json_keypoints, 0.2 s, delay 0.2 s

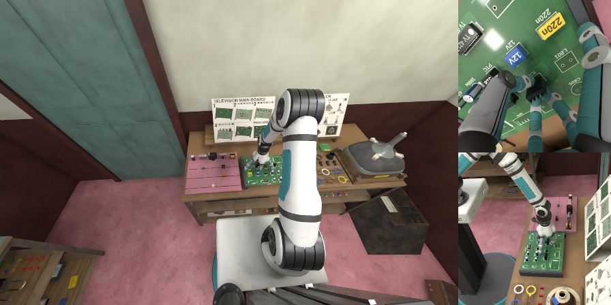R 545 -53 58, 0 0 -100, 100 -5 0, 11, tips 0 -14 146, 89 -29 145, 6 12 145, -6 12 146, -89 -29 145. Base. Camera 18 181 909, 61 -5 -79, -8 -100 0
{"arm": {"points": [544.9, -53.2, 177.9, 529.2, -52.4, 58.0, 559.9, -54.1, 57.9], "thumb": [0.0, -13.8, 145.6], "index": [89.4, -29.4, 144.7], "middle": [6.1, 11.6, 144.5], "ring": [-5.9, 11.9, 145.9], "little": [-89.4, -29.0, 145.2]}, "base": [0.0, 0.0, 0.000]}

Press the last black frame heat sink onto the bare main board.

{"arm": {"points": [544.4, -53.6, 180.8, 530.1, -52.9, 60.8, 558.5, -54.3, 60.8], "thumb": [0.0, -14.8, 145.6], "index": [90.0, -29.7, 144.9], "middle": [6.2, 11.7, 144.7], "ring": [-5.9, 12.0, 146.0], "little": [-89.1, -29.4, 145.3]}, "base": [0.0, -0.1, 0.000]}
